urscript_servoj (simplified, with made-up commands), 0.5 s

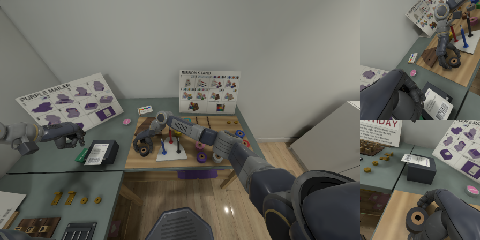R joints 1 57 -68 53 89 -61 -26, 472 138 36, -38 14 -91, 35 94 0, 62, tips 15 8 124, 23 86 125, 6 85 125, -10 40 66, -21 40 59. L joints 78 57 -53 103 77 -95 -25, 433 351 211, 0 -1 -100, -82 57 -1, 0, tips 21 -44 80, 18 -48 124, 6 -44 75, -10 -40 66, -23 -38 59. Torso joints 580. Base. Camera 113 -10 641, 67 -10 -73, -15 -99 0
right: servoj([0.0129, 0.9962, -1.1792, 0.9169, 1.5470, -1.0713, -0.4591])
right: rq_move(90)
right: set_thumb([0.015, 0.008, 0.124])
right: set_index([0.023, 0.086, 0.125])
right: set_middle([0.006, 0.085, 0.125])
right: set_ring([-0.010, 0.040, 0.066])
right: set_little([-0.021, 0.040, 0.059])
left: servoj([1.3597, 0.9925, -0.9207, 1.7934, 1.3455, -1.6577, -0.4448])
left: rq_move(255)
left: set_thumb([0.021, -0.044, 0.080])
left: set_index([0.018, -0.048, 0.124])
left: set_middle([0.006, -0.044, 0.075])
left: set_ring([-0.010, -0.040, 0.066])
left: set_little([-0.023, -0.038, 0.059])
set_torso([0.580])
set_base([0.000, 0.000, 0.0000])

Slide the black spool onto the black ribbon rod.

right: servoj([0.0145, 0.9961, -1.1796, 0.9196, 1.5450, -1.0693, -0.4578])
right: rq_move(120)
right: set_thumb([0.015, 0.014, 0.125])
right: set_index([0.024, 0.079, 0.125])
right: set_middle([0.006, 0.079, 0.125])
right: set_ring([-0.010, 0.041, 0.065])
right: set_little([-0.022, 0.040, 0.059])
left: set_index([0.018, -0.048, 0.125])
left: set_ring([-0.010, -0.041, 0.066])
set_base([0.000, 0.000, -0.0003])
